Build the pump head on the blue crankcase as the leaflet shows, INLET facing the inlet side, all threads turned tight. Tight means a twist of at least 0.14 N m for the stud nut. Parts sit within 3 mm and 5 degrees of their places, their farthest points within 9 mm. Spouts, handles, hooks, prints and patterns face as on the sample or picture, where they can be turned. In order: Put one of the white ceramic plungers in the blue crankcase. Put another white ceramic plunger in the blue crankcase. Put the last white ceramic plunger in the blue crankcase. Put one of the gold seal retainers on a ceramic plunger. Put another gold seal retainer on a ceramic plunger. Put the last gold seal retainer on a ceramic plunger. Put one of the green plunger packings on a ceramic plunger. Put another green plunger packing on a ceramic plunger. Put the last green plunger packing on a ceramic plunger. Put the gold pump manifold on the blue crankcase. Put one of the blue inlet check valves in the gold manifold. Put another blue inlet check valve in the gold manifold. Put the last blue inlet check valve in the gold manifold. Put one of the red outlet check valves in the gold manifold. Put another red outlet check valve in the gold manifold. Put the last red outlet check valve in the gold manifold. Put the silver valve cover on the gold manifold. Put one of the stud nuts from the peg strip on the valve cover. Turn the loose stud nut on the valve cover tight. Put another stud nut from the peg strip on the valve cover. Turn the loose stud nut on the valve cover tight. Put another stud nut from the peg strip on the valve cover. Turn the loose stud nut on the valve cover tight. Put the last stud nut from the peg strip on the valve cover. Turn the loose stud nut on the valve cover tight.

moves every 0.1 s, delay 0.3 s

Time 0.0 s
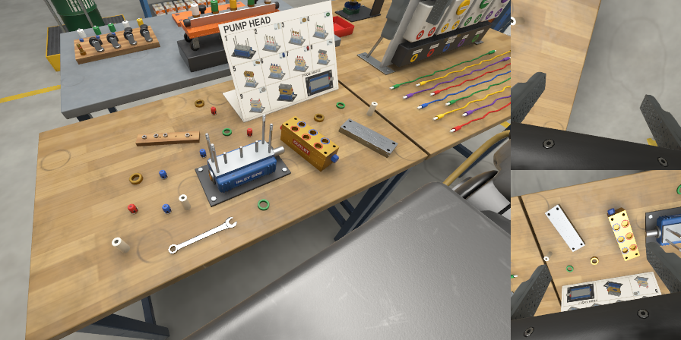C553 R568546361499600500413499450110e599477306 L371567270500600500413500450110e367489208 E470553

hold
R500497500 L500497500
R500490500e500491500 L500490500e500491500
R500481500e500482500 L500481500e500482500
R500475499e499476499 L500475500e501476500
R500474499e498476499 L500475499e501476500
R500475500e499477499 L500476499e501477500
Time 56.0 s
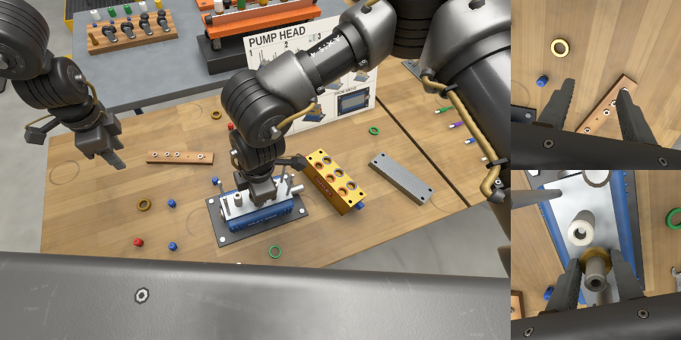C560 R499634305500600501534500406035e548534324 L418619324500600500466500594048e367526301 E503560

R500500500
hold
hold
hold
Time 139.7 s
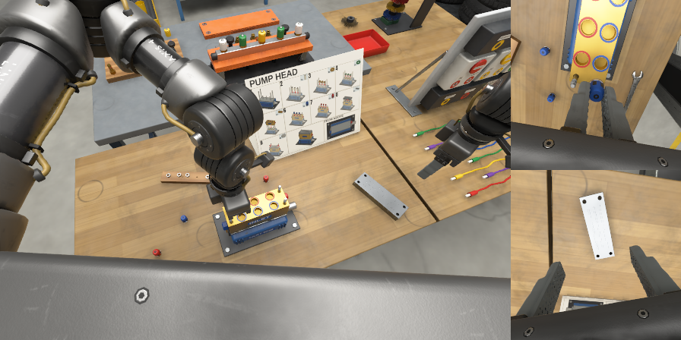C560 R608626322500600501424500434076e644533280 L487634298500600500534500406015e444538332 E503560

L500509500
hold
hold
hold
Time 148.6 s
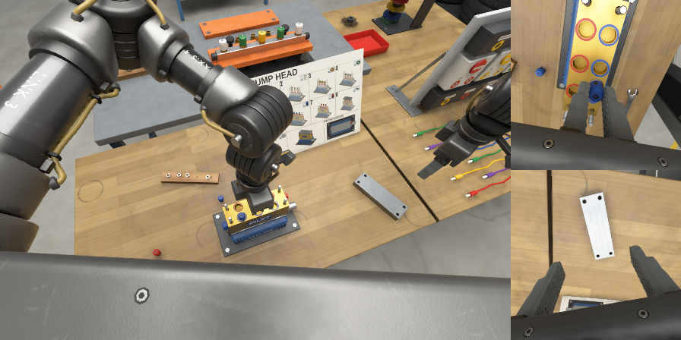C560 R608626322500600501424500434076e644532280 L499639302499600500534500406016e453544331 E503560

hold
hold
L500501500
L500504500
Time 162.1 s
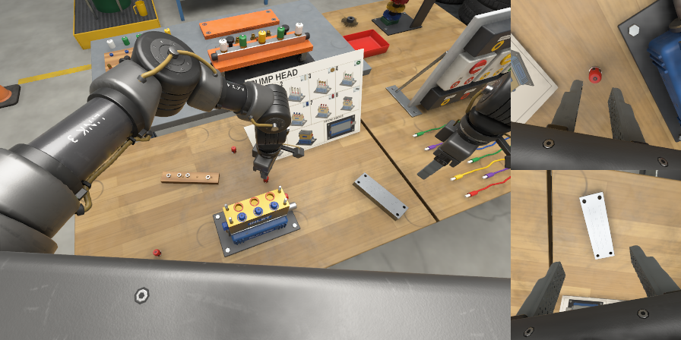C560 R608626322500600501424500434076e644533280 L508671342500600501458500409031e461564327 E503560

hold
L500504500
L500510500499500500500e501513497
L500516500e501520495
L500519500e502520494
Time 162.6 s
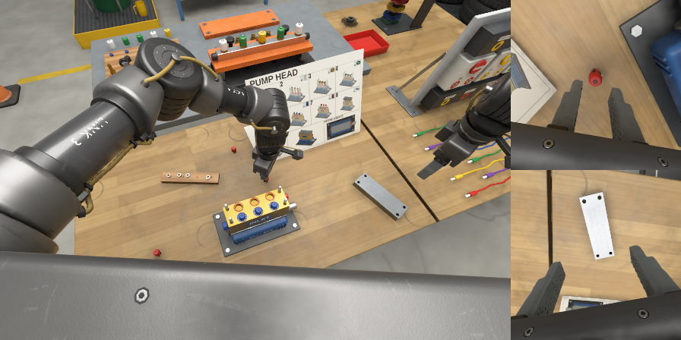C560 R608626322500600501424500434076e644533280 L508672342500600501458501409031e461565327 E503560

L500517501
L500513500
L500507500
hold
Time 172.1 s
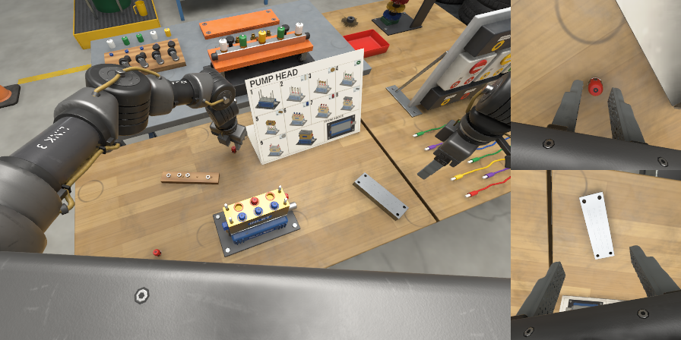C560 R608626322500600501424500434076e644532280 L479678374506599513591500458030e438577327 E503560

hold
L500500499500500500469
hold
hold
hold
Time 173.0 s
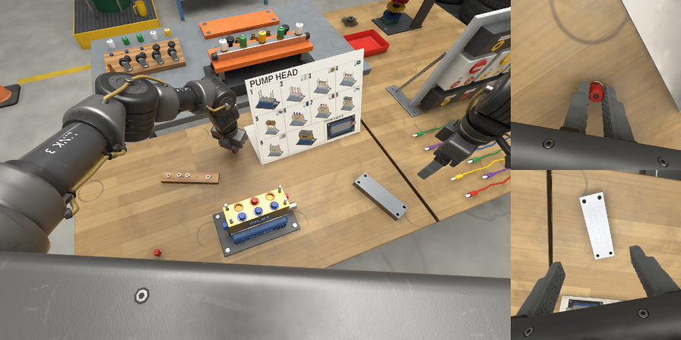C560 R608626322500600501424500434076e644532280 L479682374506599513591500458016e439580326 E503560

L500494500
L500486499
L503476494500499500500
L507469486500498500500e485477508
L513463473500497500500
L517460463499495501500
L521459456499494500500
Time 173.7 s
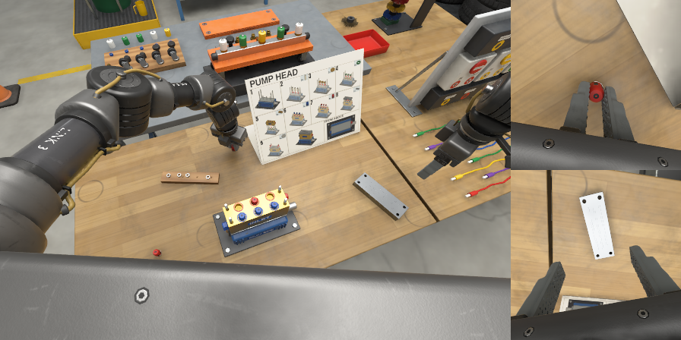C560 R608626322500600501424500434076e644532280 L479677373506599513591500458016e436576328 E503560

L523461453499494500500
L524465451500495500500e512476505
L526466450500494500500e523468505
L526469449499494500500e530462504
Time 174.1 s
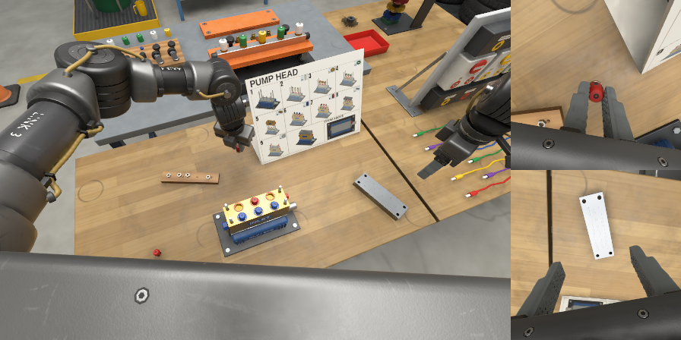C560 R608626322500600501424500434076e645532280 L486661359505599514593500464016e431567330 E503560

L526471448498494500500e538461501
Re500502500 L524475448499494501500e542462498
Re500502500 L524478450499493501500e544469495
L521487456499494500500e542475492
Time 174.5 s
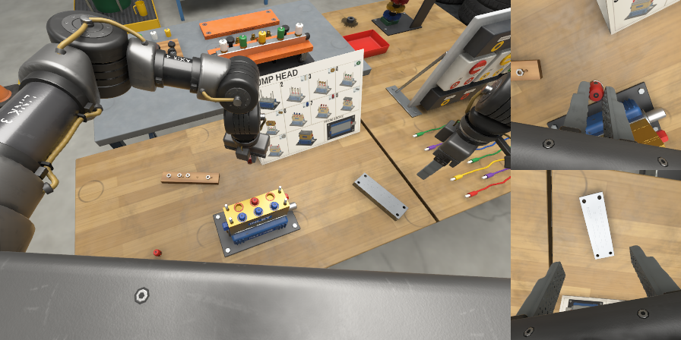C560 R608626322500600501424500434076e644533280 L496647340505599515596500472016e437555332 E503560

L517495464499496500500e534484492
L512504475499497500500e526497493
L507512485
L503515494500499500500
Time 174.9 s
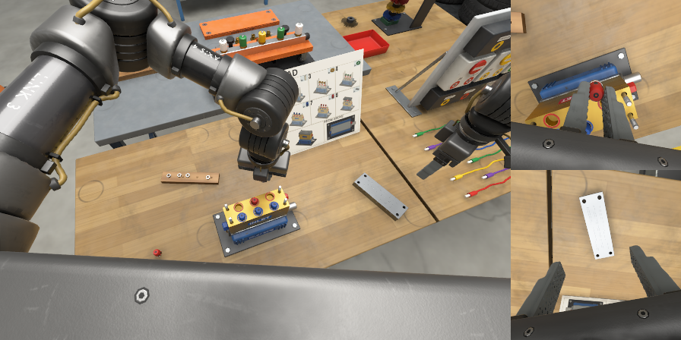C560 R608626322500600501424500434076e644533280 L505639320503599515598500480016e454542331 E503560

L501515499
L500509500
hold
hold
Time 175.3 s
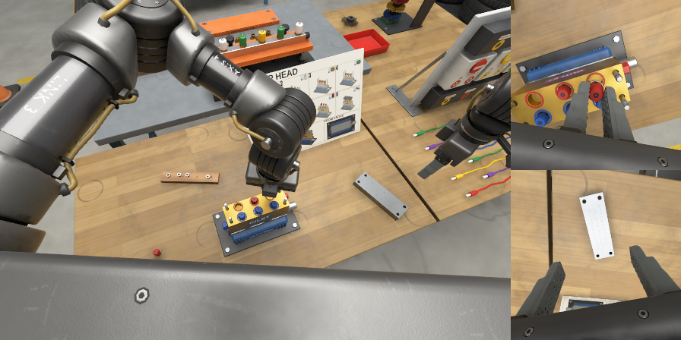C560 R608625322500600501424500434076e644533280 L509641313502599514599500483016e461543329 E503560

hold
L499500500
hold
hold
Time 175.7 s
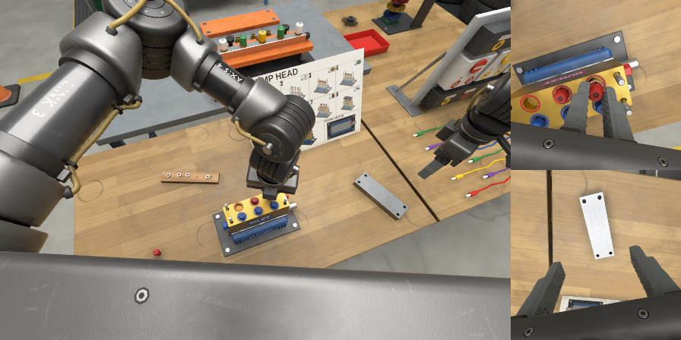C560 R608625322500600501424500434076e645533280 L509644313502599514599500483016e462545329 E503560

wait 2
L500501500
L500504501
L500506501
L500506500
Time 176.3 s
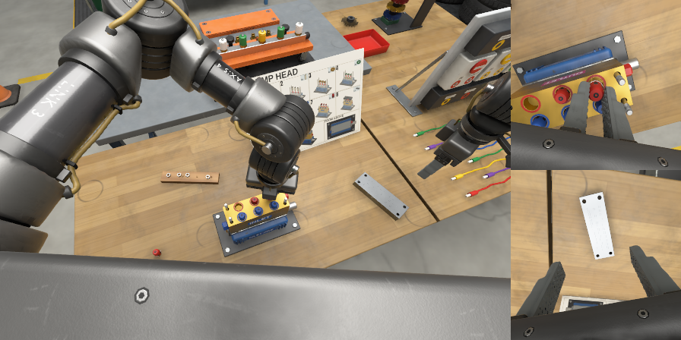C560 R608625322500600501424500434076e645533280 L509644313502599514599500483016e462545329 E503560

L500506499
L500506500
L499507500
L499508500
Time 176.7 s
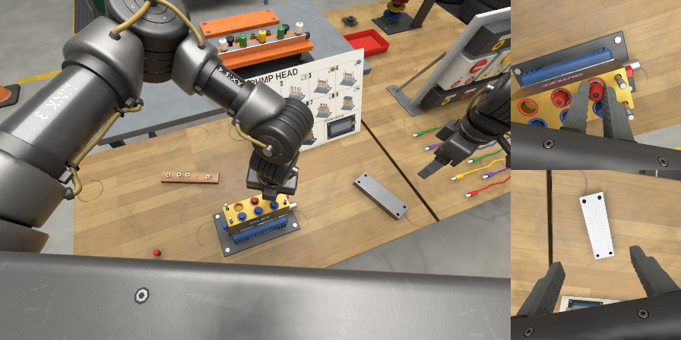C560 R608625322500600501424500434076e645533280 L509646313502599514599500483016e462547329 E503560

L499510500499500500500
L499511501
L499511501
L499511500
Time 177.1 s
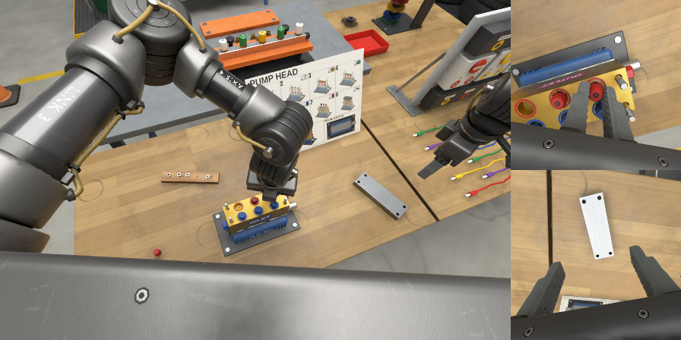C560 R608625322500600501424500434076e645533280 L509647313503599515599500483016e462548329 E503560

L499511500
L499512500
L500500501
hold
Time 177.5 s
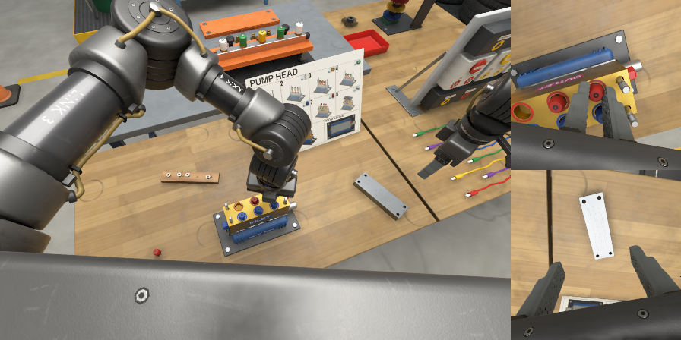C560 R608625322500600501424500434076e645533280 L509649313503599514599500483016e462550329 E503560

hold
hold
hold
hold
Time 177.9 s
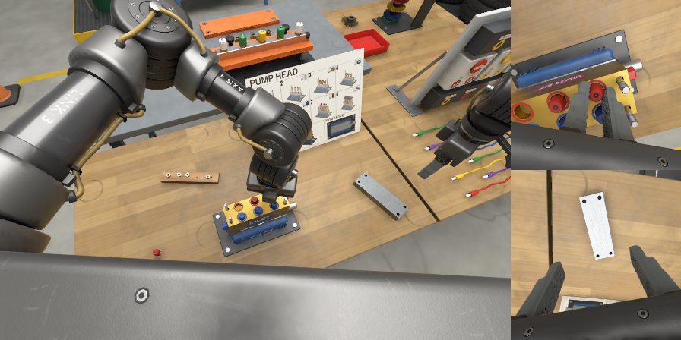C560 R608625322500600500424500434076e644533279 L509649313502599513599500483016e462550328 E503560

L499500500500500500510
L499500500500500500507
hold
hold
L500498500
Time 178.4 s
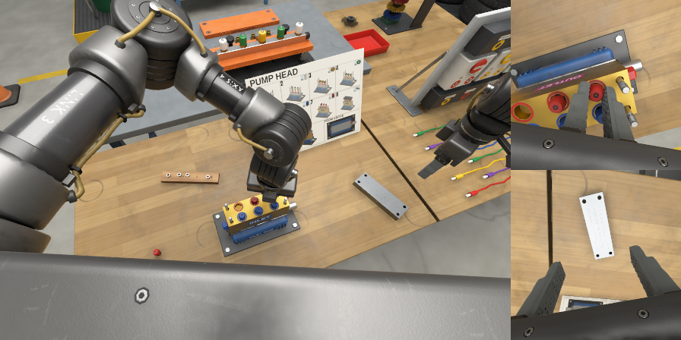C560 R608625322500600501424500434076e645533280 L509649313502599514599500483016e462550329 E503560

L500492500
L500485500
L500477500
L497475500
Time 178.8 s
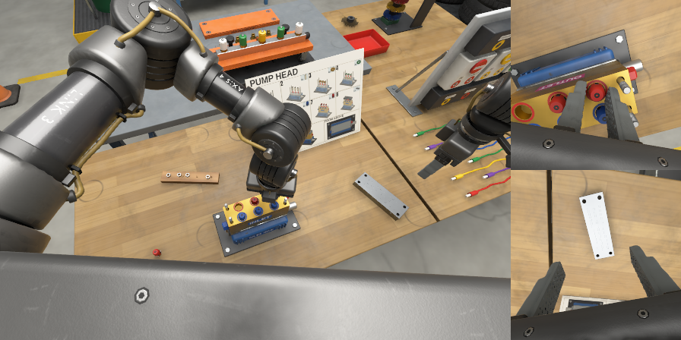C560 R608625322500600501424500434076e645533280 L509649313502599514599500483023e461550329 E503560

L490480501500499500500
L478489503499498500500
L463497506498497500500
L450504507498497500500
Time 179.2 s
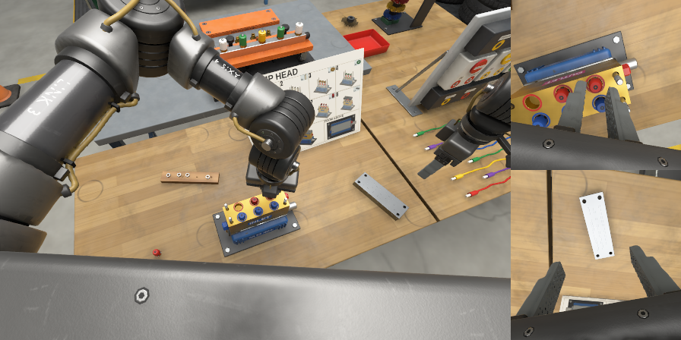C560 R608625322500600501424500434076e644533280 L508641313502599514599500483023e460543329 E503560

L441509504498496500500e445504507
L436513499497495501508e443507504
L437515494497495501500e442510500
L438518488497495500500e440515497
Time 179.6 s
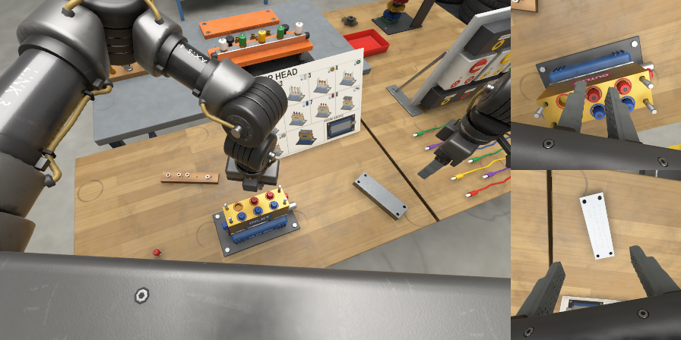C560 R608625322500600501424500434076e644533280 L495639315502599512599500487023e447541332 E503560

L439519483497495500500
L441520477497494500500
L444522472497495501500
L447524467497495501500
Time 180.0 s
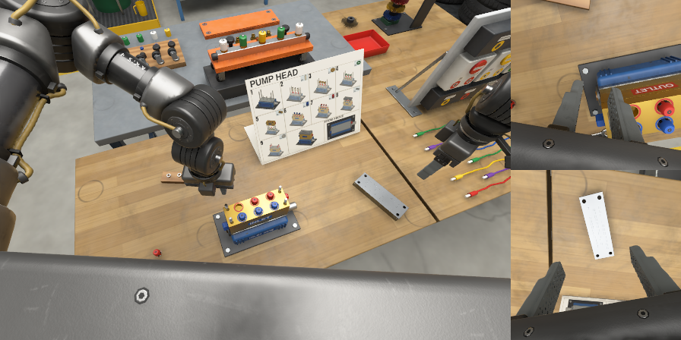C560 R608625322500600501424500434076e645533280 L470645313501600508600500493031e423545332 E503560

L452525464497495500500e447534473
L457525462498495500500e447538468
L462525463498496500500
L469525466498497500500
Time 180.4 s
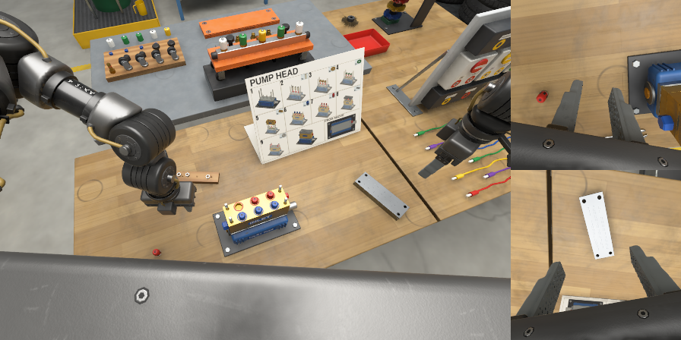C560 R608625322500600501424500434076e645533279 L447653302500600504600500501031e400555326 E503560

L477524472499497500500e468527468
L483522478499498500500e474527467
L490519486e481520475
L495514493e490513484
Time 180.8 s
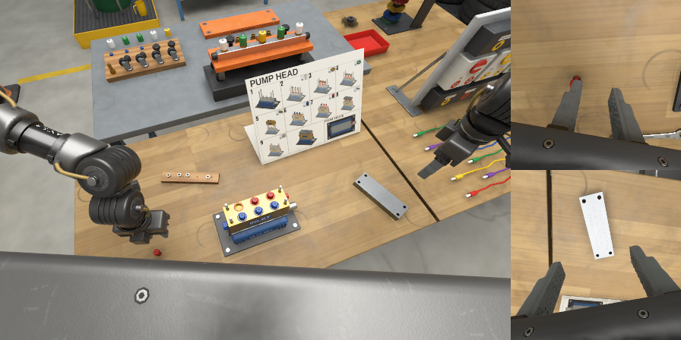C560 R608625322500600501424500434076e645533280 L431664288500600501600500507031e380569312 E503560

hold
L500502500
L500500501500499500500
hold
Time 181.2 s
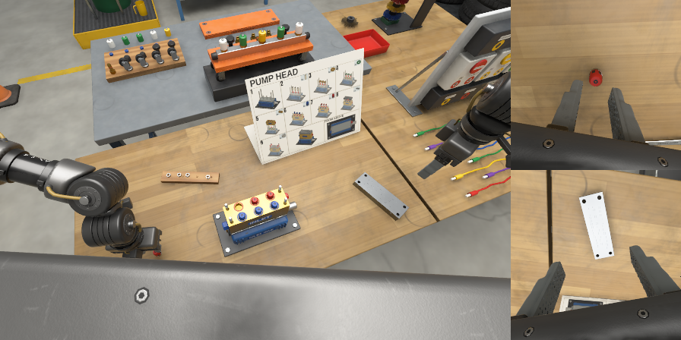C560 R608625322500600501424500434076e645533280 L426672281500600500600500508031e372577302 E503560

hold
hold
hold
hold
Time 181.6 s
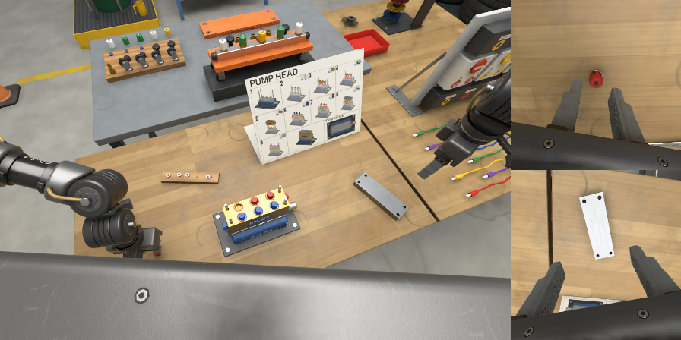C560 R608625322500600501424500434076e645533280 L426672281500600500600500509031e371578302 E503560

L501499499
hold
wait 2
L500505500
L500510500
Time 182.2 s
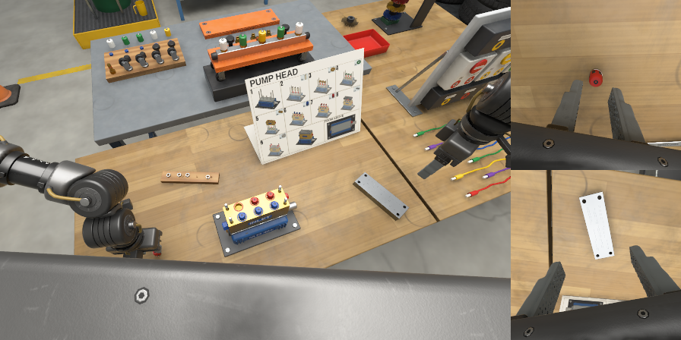C560 R608625322500600501424500434076e645533280 L426672281500600500600500509031e372578302 E503560

L500516500
L500519500
L500517499
L500513499
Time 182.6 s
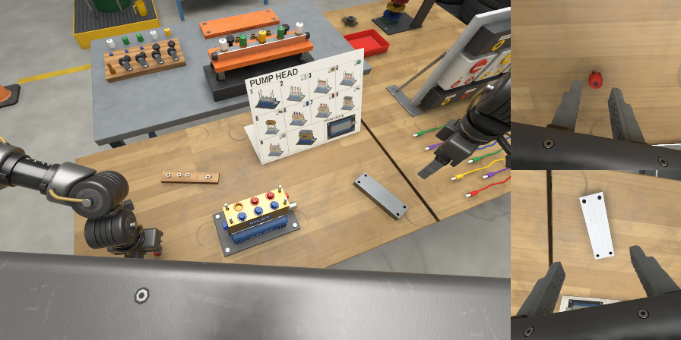C560 R608625322500600501424500434076e645533280 L426674281500600500600500509031e372579301 E503560

L500507500
hold
hold
hold
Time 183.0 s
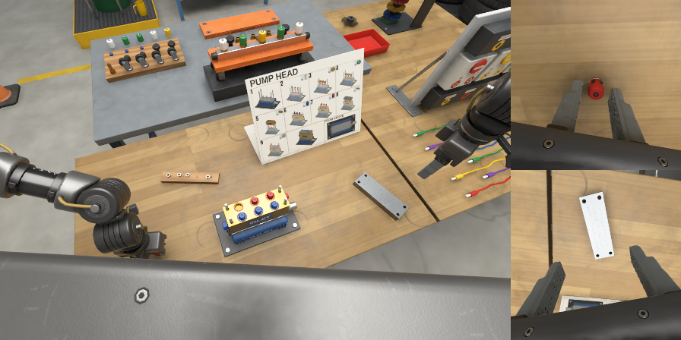C560 R608625322500600501424500434076e645533280 L426681280500600500600500509031e371583298 E503560

L500500499500500500469
hold
hold
hold
hold
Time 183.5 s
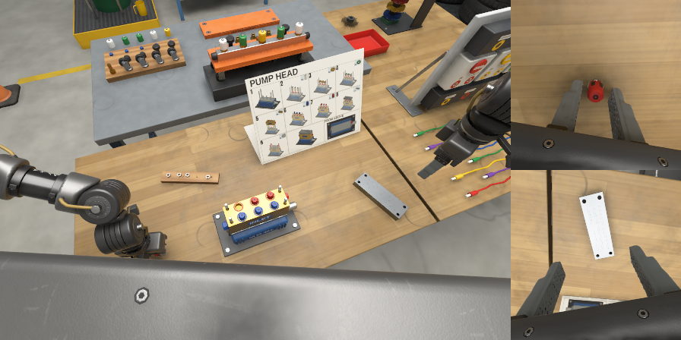C560 R608625322500600501424500434076e645533280 L426681281500600500600500509031e371584298 E503560

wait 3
L500494500
L501489501
L506486503500498501500
L514484505500495501500
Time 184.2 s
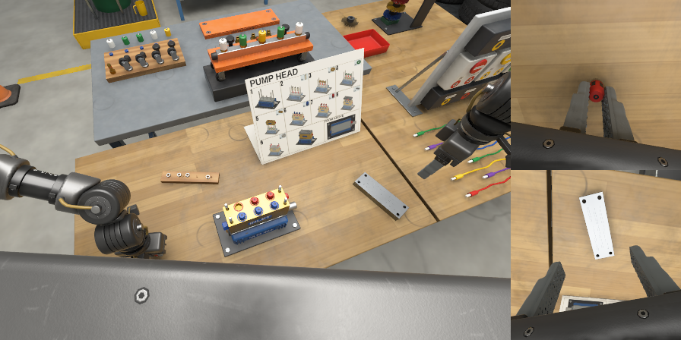C560 R608625322500600501424500434076e645533280 L426682281500600500600500509016e371584298 E503560

L525479509500491500500
L534472514500488500500e548486543
L541466517500486500500e561477549
L544463517500484501500e568470548
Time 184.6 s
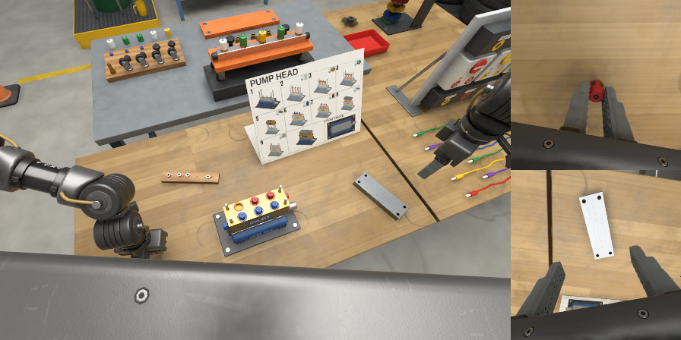C560 R608625322500600501424500434076e645533280 L429676282500600500599500512016e375582303 E503560

L545460517500483501500e570457543
L544459517500484500500e566447534
L542458516500484500500e557445524
L541458515499484500500
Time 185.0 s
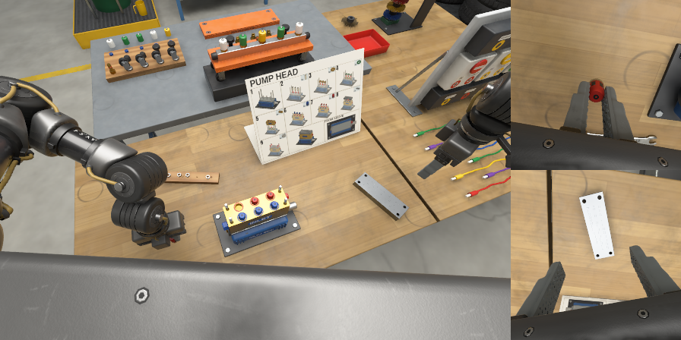C560 R608625322500600501424500434076e645533280 L444663288500600501595500531016e397574321 E503560

L542456516499484500500
L541457516500484500500
L540461515500485499500
L538468514500486499500
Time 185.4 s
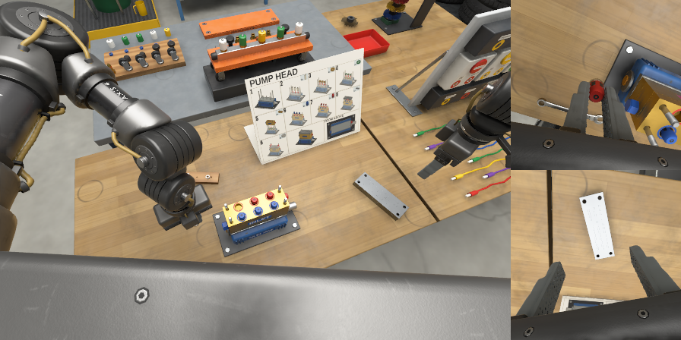C560 R608625322500600501424500434076e644533280 L462646295500600501586500552016e421552332 E503560

L532479512500489500500
L525492510500491500500
L517509507500493500500
L512522505500495499500
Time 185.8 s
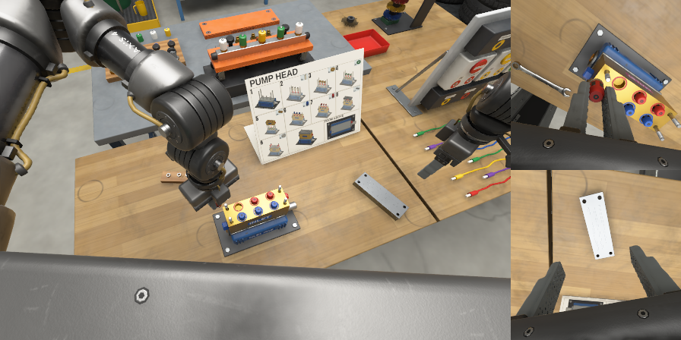C560 R608625322500600501424500434076e644533280 L478630301500600500573500569016e433535332 E503560

L507531503e508524502
L503533502e506527501
L500527501
L499518500
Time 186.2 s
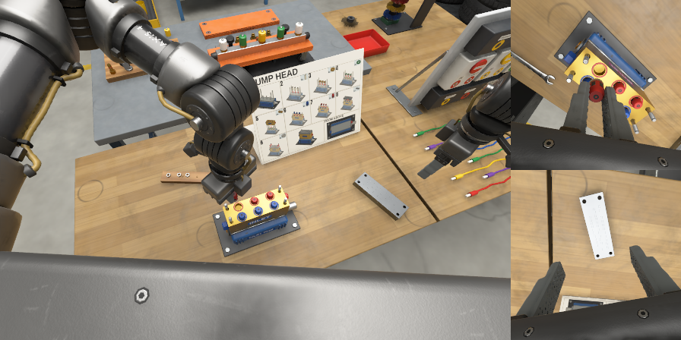C560 R608625322500600501424500434076e644533280 L486632304499600500565500576016e440537332 E503560

L499509500
L500503499
hold
hold
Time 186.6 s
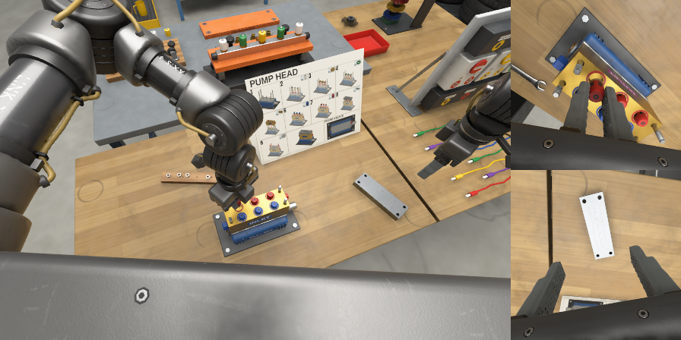C560 R608625322500600501424500434076e645533280 L487643305500600500565500576016e441546332 E503560

hold
L500501500
L500503500
L500505500
L500506500
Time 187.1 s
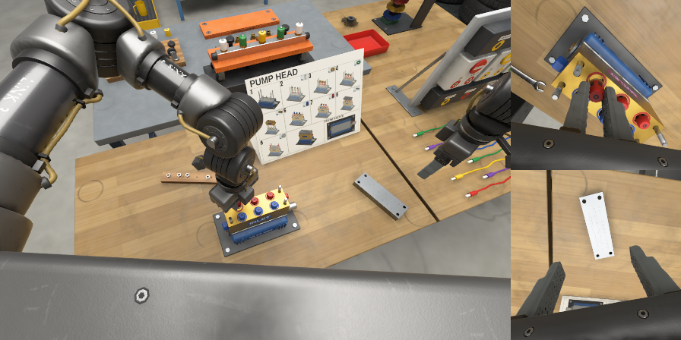C560 R608625322500600501424500434076e645533280 L487644305500600500565500576016e441547332 E503560

L500506500
L500506500
L500506500500499500500
L500506500
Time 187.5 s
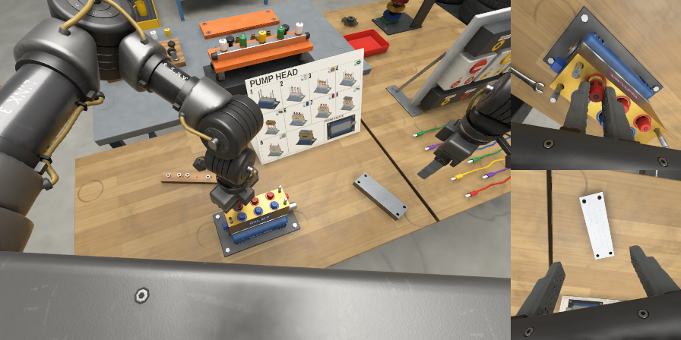C560 R608625322500600501424500434076e645533280 L487646305500600500565500576016e441549332 E503560

L499507500
L499509500
L499510500
L500510500
